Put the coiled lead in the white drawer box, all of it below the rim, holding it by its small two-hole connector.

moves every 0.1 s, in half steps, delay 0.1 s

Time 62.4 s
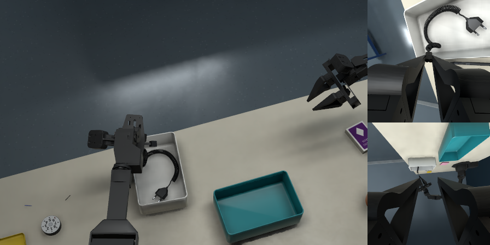C557 R576836475421549465540499408030 L459856452502592538490538408011

L532564445500470486500
L531566451500478490500
L524562458501484492500
L517558465501488494500
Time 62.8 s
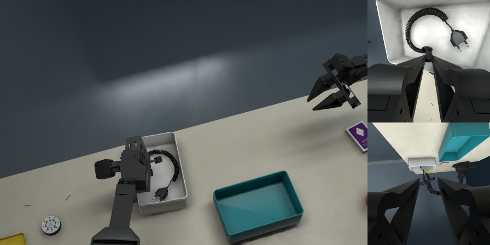C557 R576836475421549465540499408030 L463869443503593536512535407011

L508542474501492496500
L504526485
L503510493502496498500
hold
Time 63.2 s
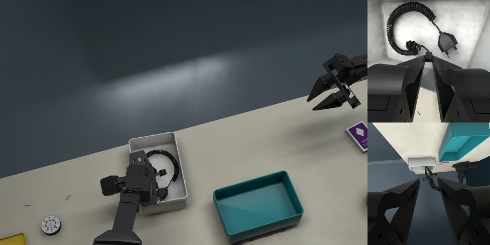C557 R576836475421549465540499408030 L465877439504594535517534408011

hold
hold
hold
hold
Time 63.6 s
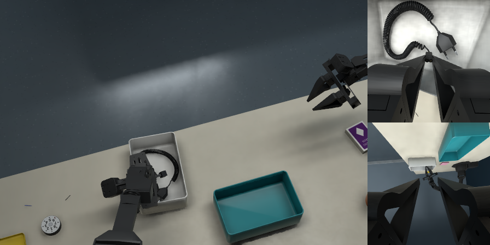C557 R576836475421549465540499408030 L466879438504593535518534408011

hold
hold
L500496500502500500515
hold
hold
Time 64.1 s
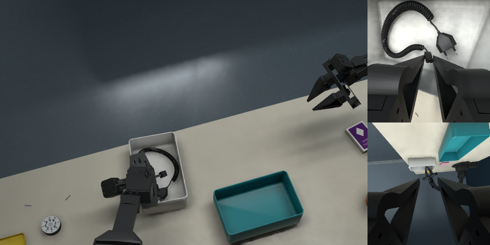C557 R576836475421549465540499408030 L466879438504593535518534408014

hold
hold
hold
L501484504
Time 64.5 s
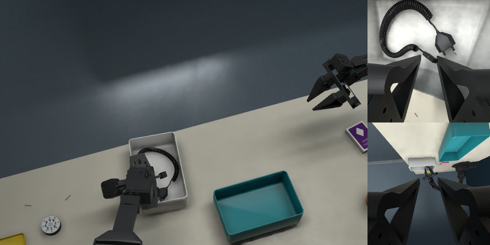C557 R576836475421549465540499408030 L466879438504594535518534408026

L500472502
L498452500
L496422501
L496392503
